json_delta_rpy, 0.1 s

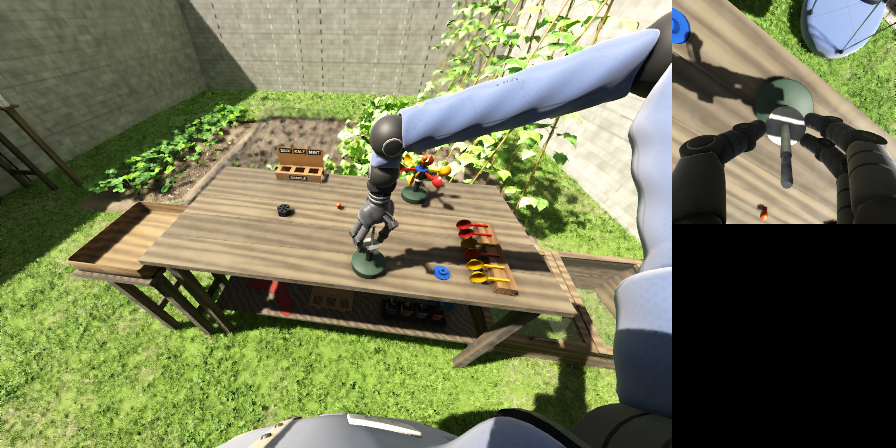R 625 -150 947, 0 0 -100, -38 93 0, 46, tips 0 -35 176, 15 35 178, -15 33 178. Base. Camera 138 -9 1508, 72 -3 -70, -5 -100 0

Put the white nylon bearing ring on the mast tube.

{"arm": {"grip": 0.36, "thumb": {"thumb_x": 0.0, "thumb_y": -2.3, "thumb_z": 0.0}, "index": {"index_x": 0.0, "index_y": 2.1, "index_z": 0.0}, "middle": {"middle_x": 0.0, "middle_y": 2.1, "middle_z": 0.0}}}
